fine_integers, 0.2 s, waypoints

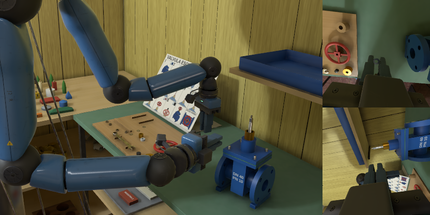R 521 -15 1041, 68 73 0, 0 0 -100, 7. L 528 279 944, 0 1 -100, 49 -87 -1, 14. Base. Camera 373 -939 1497, 0 93 -37, 100 1 2
52074,-1549,104128,-14900,5823,-5895,699,52782,27896,94430,-30320,-7857,-19,1424,0,0,0

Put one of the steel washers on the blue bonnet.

52077,-1573,104125,-14894,5820,-5893,850,55098,21934,96398,-30507,-7681,-41,1176,2,-3,-1
